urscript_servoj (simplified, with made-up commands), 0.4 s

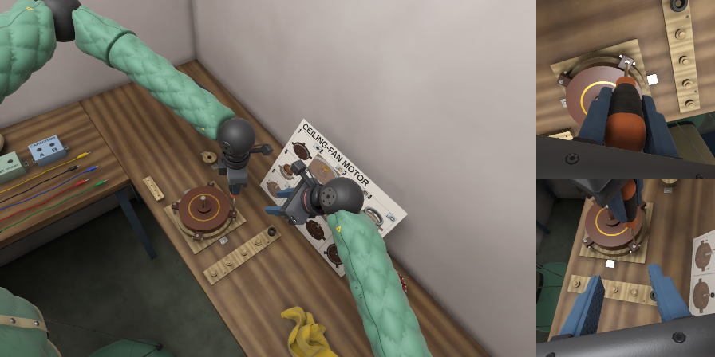R joints 68 35 -77 105 -78 65 -49, 690 49 1102, -22 62 -76, 94 35 1, 46. L joints 86 49 -103 117 -100 77 42, 659 184 1033, 0 0 -100, -48 -88 0, 29. Torso joints 846. Base. Camera 370 -218 1801, 41 40 -82, 79 -60 10
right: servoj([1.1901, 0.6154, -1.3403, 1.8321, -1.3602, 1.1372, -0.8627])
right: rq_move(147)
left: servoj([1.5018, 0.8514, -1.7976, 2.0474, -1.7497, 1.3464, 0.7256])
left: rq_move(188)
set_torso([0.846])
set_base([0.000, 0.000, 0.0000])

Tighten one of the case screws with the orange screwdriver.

left: servoj([1.4986, 0.8514, -1.7929, 2.0448, -1.7464, 1.3490, 0.7801])
left: rq_move(211)
set_base([0.000, 0.000, -0.0002])
